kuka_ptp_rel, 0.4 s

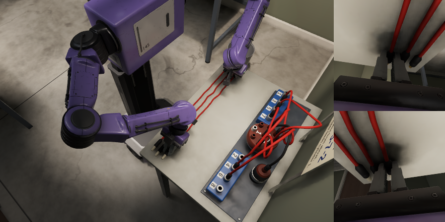R joints 96 46 59 118 39 107 -52, 409 -245 18, 2 -42 -91, 100 5 0, 14. L joints 112 40 41 122 54 92 -36, 383 257 18, -2 43 -90, -100 -5 0, 14. Torso joints 781. Base. Camera 645 -455 867, -37 34 -86, 73 69 -4

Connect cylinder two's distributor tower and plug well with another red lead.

R: PTP_REL {A1 -1.21, A2 16.40, A3 11.84, A4 4.20, A5 13.92, A6 -10.00, A7 -9.45}
R: GRIP(0.0)
L: PTP_REL {A1 7.39, A2 20.62, A3 3.04, A4 5.71, A5 8.52, A6 -8.19, A7 -11.76}
L: GRIP(0.0)
